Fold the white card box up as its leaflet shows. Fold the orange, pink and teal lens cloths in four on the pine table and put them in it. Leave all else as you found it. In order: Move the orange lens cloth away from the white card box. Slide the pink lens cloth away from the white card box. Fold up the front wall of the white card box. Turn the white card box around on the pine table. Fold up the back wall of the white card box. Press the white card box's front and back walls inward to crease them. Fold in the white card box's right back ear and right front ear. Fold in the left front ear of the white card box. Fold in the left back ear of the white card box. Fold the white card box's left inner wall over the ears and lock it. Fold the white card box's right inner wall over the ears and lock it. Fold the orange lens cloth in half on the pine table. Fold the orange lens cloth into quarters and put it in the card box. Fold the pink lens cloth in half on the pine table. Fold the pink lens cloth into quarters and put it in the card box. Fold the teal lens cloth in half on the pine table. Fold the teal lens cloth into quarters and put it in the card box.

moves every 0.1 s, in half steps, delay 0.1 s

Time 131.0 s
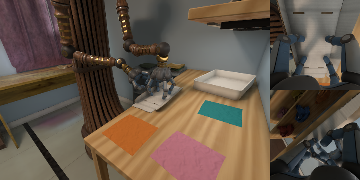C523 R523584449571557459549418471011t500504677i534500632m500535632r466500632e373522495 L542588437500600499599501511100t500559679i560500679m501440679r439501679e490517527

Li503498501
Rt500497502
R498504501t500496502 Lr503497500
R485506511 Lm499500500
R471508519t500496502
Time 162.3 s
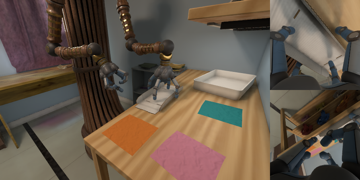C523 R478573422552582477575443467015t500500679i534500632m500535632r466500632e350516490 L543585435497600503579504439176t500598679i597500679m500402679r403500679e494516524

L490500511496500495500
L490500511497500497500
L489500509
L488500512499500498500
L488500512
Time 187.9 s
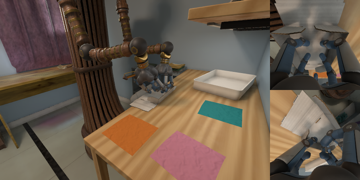C523 R518575417523593529557463573015t500500679i534500632m500535632r466500632e421521460 L544587447485597480598517511055t500537678i538500678m500463679r463500679e489522543

R439498505 Li508497504
R438498507
R436500508
R433504511
R432506514
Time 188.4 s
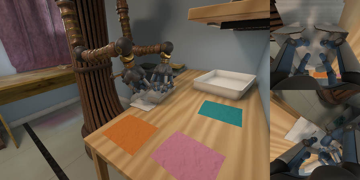C523 R501575419523593529557463573015t500500679i534500632m500535632r466500632e406524466 L544587447485597480598517511055t500537678i538500679m500463679r463500679e489522542

R440508513 Li508496504
R450510511
R466512506
R484516503 Lt500509503
R494524502 Lt500508503
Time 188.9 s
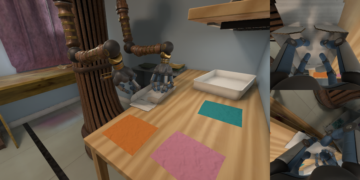C523 R489578421523593529557463573015t500500679i534500632m500535632r466500632e397525470 L544587447485597481598517511056t500538678i538500679m500463679r463500679e489522542

R499532503 Li508496503
R502536504
R502536504
R504526500 L494516502
R508510494
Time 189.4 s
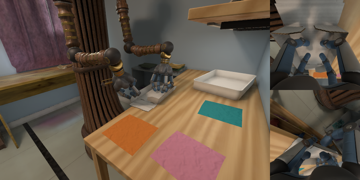C523 R489587422522593530557463573015t500500679i534500632m500535632r466500632e397525471 L544587447485597481598517511055t500537678i538500679m500463679r463500679e489522542

R513498490 Lt500508503
R514496487
R516496487
R518496486
R521496489 Lt500507503
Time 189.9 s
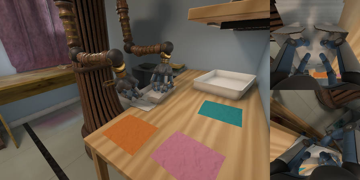C523 R494587418522593530557463573015t500500678i534500632m500535632r466500632e402525468 L544587447485597481598517511055t500537679i538500679m500463679r463500679e489522542

R523496492
R527494497
R531494502 Li508497503
R531496506
R532496508
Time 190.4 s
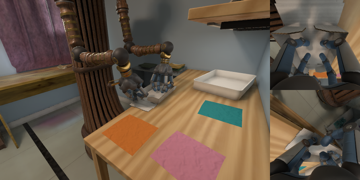C523 R501586417522593530557463573016t500500679i534500632m500535632r466500632e408524465 L544587447486597480598517511055t500537679i538500679m500463679r463500679e489522542

R530496513
R527496517
R524496520t500501500
R521498524
R517498525t500501500
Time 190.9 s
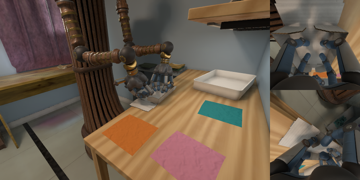C523 R509585422522593530557463573015t500500679i534500632m500535632r466500632e411524465 L544587447486597480598517511055t500537679i538500679m500463679r463500679e489522542

R517498523
R513498525
R508500525
R504502524
R501500523
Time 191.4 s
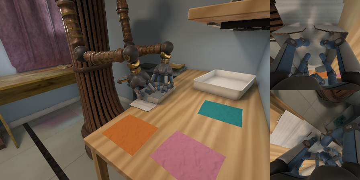C523 R512585428522593529557463573015t500500679i534500632m500535632r466500632e410524466 L544587447486597480598517511055t500537679i538500679m500463679r463500679e489522542

R499500522t500500499
R498502520t500499500
R498502516t500501500 Lt500507502i508498502
Rt500501500
hold
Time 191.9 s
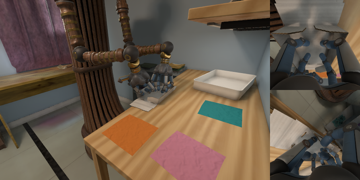C523 R512585433522593530557463573015t500500679i534500632m500535632r466500632e408524467 L544587447486597480598517511055t500537678i538500678m500463679r463500679e489522542

hold
R499484498500502500500t500499500 L494514502i507498503
R498468494500506500500 Lt500507503
R497462493500508500500t500500499 L494516502
R496466491500510500500
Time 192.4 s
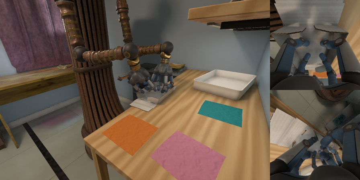C523 R512580431523593529560463571016t500500679i534500632m500535632r466500632e408524467 L544587447486597480598517511055t500537678i538500678m500463679r463500679e489522543

R493476490500510500500
R491486489502512499500t500500501 Li507498504
R486494488501514497500
R480498489501516497500
R473502488502518499500
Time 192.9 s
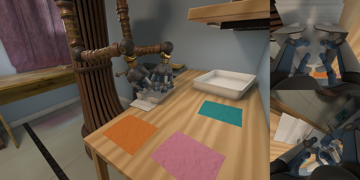C523 R508576428528592526568462563015t500500679i534500632m500535632r466500632e404525469 L544587447485597480598517511055t500537678i538500679m500463679r463500679e489522542

R469500485501518497500
R467500484501518497500 Li507498503
R463500485501520497500 Lt500506503
R461500486503520497500
R462500484503520497500
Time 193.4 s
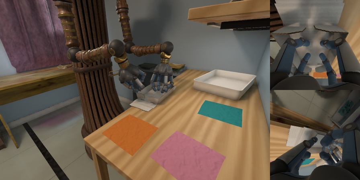C523 R499576424535591522577459549015t500500679i534500632m500535632r466500632e394525472 L544587447486597480598517511055t500537679i538500679m500463679r463500679e489522542

R462502484501520497500e460500509 Li507499503
R465500485501520497500
R469500485501520497500
R473502483501522497500
R476508484500520496500
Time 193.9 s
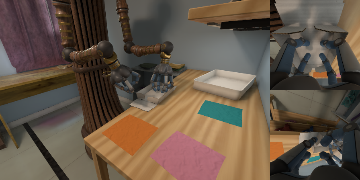C523 R491577419540590516584457532015t500500679i534500632m500535632r466500632e384525476 L544587447486597480598517511055t500537679i538500679m500463679r463500679e489522542

R476512484500520496500
R476516484500520496500
R478520485500520496500
R482524488500520496500 Lt500507502
R485526491500520496500
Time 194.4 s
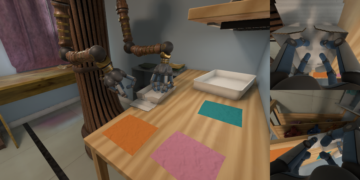C523 R485582415546588508587453515015t500500679i534500632m500535632r466500632e376524480 L544587447486597480598517511055t500537679i538500679m500463679r463500679e489522542

R489528494500520496500
R491530495500518496500 Li507499503
R497536497500516496500
R501544497500514496500
R506542498498512496500
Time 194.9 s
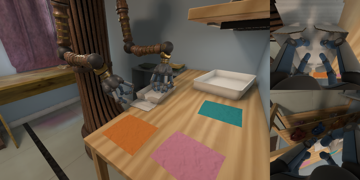C523 R484591413551586501586449500015t500500679i534500632m500535632r466500632e372523483 L544587447486597480598517511055t500538679i538500679m500463679r463500679e489522542

R511534495498512496500
R517520495 Lt500506502
R524506494
R529500496 L496516502
R532498497
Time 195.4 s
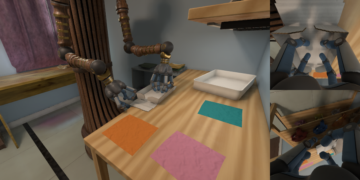C523 R489596411552585498585448496015t500500679i534500632m500535632r466500632e376524482 L544587447485597481598517511055t500537678i538500679m500463679r463500679e489522542

R522490499
R506480499
R502474499 Lt500506503
R503472497500498500500t500499500
R508470494501494502500t500498500
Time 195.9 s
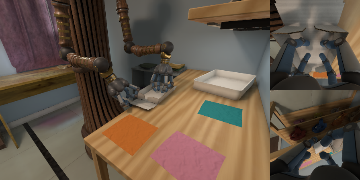C523 R492591410552585498585448497016t500499680i534500632m500535632r466500632e378524481 L544587447485597481598517511055t500537679i538500679m500463679r463500679e489522542

R513470494500490504500t500500499 L494516502
R514472496500488504500t500502499
R513474499500486504500t500502499
R513476501499486503500
R514478503499486503500t500504498
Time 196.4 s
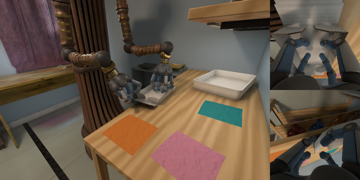C523 R495584409549587503587451507019t500496680i534500632m500535632r466500632e384525477 L544587447486597480598517511055t500537679i537499679m500463679r463500679e489522542

R514480503502486504500 Li508500503
R514480503502484504500t500505498
R515482504500484504500t500505497 Lt500505502
R515482504499486503500t500506497
R513484505499488503500
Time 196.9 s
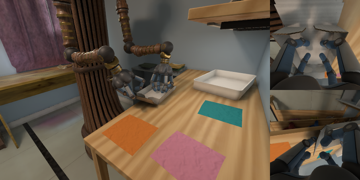C523 R499580410545589510587454519016t500500679i534500632m500535632r466500632e390525474 L544587447486597480598517511055t500537679i537500679m500463679r463500679e489522543

R513486505500488504500
R513488505500488504500
R513490505499490503500
R511492506499492503500
R509494505501492502500 Li508501503
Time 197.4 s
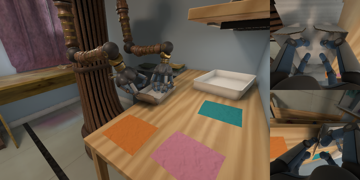C523 R502577411541590513586457528014t500501678i534500632m500535632r466500632e396525471 L544587447486597480598517511055t500537679i537500679m500463679r463500679e489522543

Rt500502499
R501498502500498500500
Rt500501499
hold
Li509501503
R503498503500498500500t500501499
R507494501500494500500
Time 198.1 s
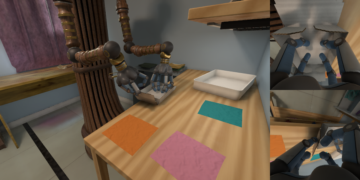C523 R502577412541590515585457530015t500501678i534500632m500535632r466500632e397525470 L544587447486597480598517511055t500537679i537500679m500463679r463500679e489522543

R510492502498490501500 L495516504i509501502
R510494502499490503500t500502499
R511494504499490503500 Lt500505501
R513492505498488501500
R514492507500486500500t500502499 Lt500505502
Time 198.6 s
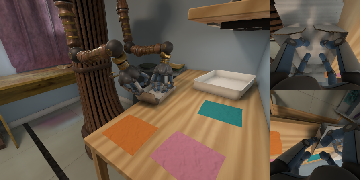C523 R505575412538591517583458538016t500500679i534500632m500535632r466500632e402525468 L544587447486597480598517511055t500537678i538500678m500463679r463500679e489522543

R514494507501486502500 L495516504
R516494506499486503500
R517494508499486503500 Li508501504
R517496510499486503500
R518496512499484503500
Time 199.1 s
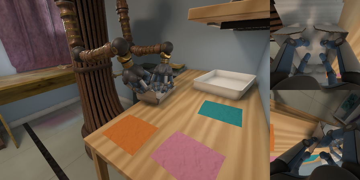C523 R509574414534592522577460549015t500500679i534500632m500535632r466500632e408524465 L544587447486597480598517511055t500537678i538500678m500463679r463500679e489522543

R517498514499484503500
R518498516497486503500
R518498516496486502500t500502500 Li508502504
R518500516498486501500 Lt500504503
R518502516499488503500
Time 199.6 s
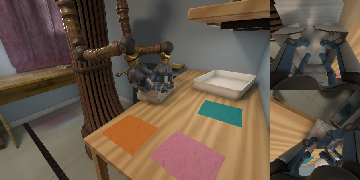C523 R514573417528593525570462561015t500501679i534500632m500535632r466500632e413523464 L544587447486597480598517511056t500538678i538500679m500463679r463500679e489522542

R518504516500488500500t500505497
R517508514500488500500t500506496 Lt500504502
R514512513500490500500t500505497
R513514514500490500500t500502499
R512512512500492500500t500499500 Lt500504501
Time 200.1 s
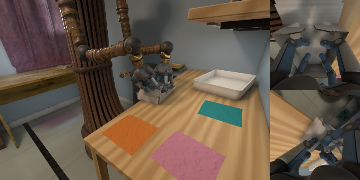C523 R517575420524593527564463568012t500503677i534500632m500535632r466500632e417522462 L544587447486597480598516511055t500537679i538500679m500463679r463500679e489522542

R508508508t500499500 L495516504i509502503
hold
Rt500497501 L495516504i509502502
Rt500496502
Rt500496502
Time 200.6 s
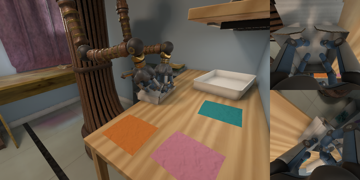C523 R518576421523593528562464570013t500502677i534500632m500535632r466500632e418522462 L544587447486597480598517511055t500537679i538500679m500463679r463500679e489522542

hold
L495516504
Li508502503
R499496498501498497500t500496502
R497488493
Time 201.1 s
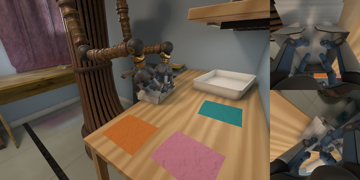C523 R518576421524593528561463570014t500502677i534500632m500535632r466500632e418522462 L544587447486597480598517511055t500537678i538500679m500463679r463500679e489522543

R494482487t500497502
R493482483499500498500
R489488479501498497500t500499501
R484492474502496499500
R480494469502496499500t500501500
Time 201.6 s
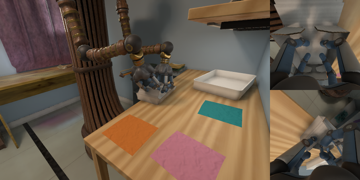C523 R516572417525592529559462571018t500497680i534500632m500535632r466500632e418522460 L544587447486597480598517511055t500537678i538500679m500463679r463500679e489522543

R479496466501496497500
R478498464502496499500t500502499
R479498466502496499500t500502499
R480498463503496497500t500502499 Li508503504
R478498464t500501499
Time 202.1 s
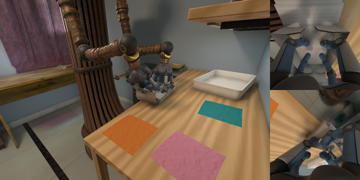C523 R511571407525591532556459572016t500499680i534500632m500535632r466500632e420521457 L544587447486597480598517511055t500537678i538500679m500463679r463500679e489522543

R479498466502498499500
R479498467502496499500 Lt500504502
R480494469
R482490473
R482488477 Li508502503
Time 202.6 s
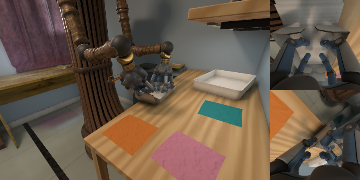C523 R505570398526590534553457573015t500500679i534500632m500535632r466500632e421520453 L544587447485597480598517511055t500538679i538500679m500463679r463500679e489522542

R482484479
R486484482
R489486485
R492490491
hold
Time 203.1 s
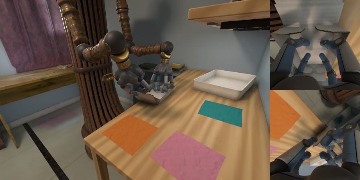C523 R501567393526590534553457573015t500500679i534500632m500535632r466500632e421520451 L544587447486597480598517511055t500538679i538500679m500463679r463500679e489522542

R501498502
hold
hold
hold
Rt500497501i501500503m500500502r499500503
Rt500475509i515500524m500508520r485500524
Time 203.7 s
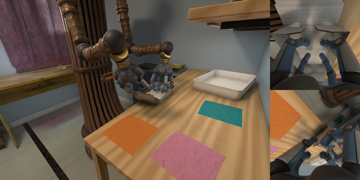C523 R501567392526590534553457573015t500500679i534500632m500535632r466500632e421519451 L544587447486597480598517511055t500538679i538500679m500463679r463500679e489522542

Rt500436512i552500544m500533542r448500543
Rt500412503i593500529m500562542r407500529
Rt500418491i590500505m500560525r410500505
Ri561500483r440500485
Ri526500485m500520499r474500485
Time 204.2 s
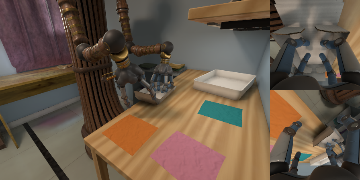C523 R501567392526590534553457573174t500402684i630500669m500596680r370500669e421519451 L544587447486597480598517511055t500538679i538500679m500463679r463500679e489522542

Rr490500492 Li508502502
Rr495500496
Ri505500496r497500497
Rt500510500i503500497m500496500
R499500503t500513500m500490500
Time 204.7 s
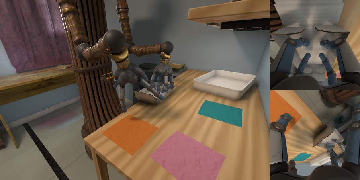C523 R501567392526590534553457573195t500391679i645500659m500609679r355500658e421519451 L544587447486597480598517511055t500537679i538500679m500463679r463500679e488522543

R499502503m500489500
R500504500t500507499m500489499
Rt500505500m500489500
R500502500t500505500m500489500
R499502503t500505500m500488500
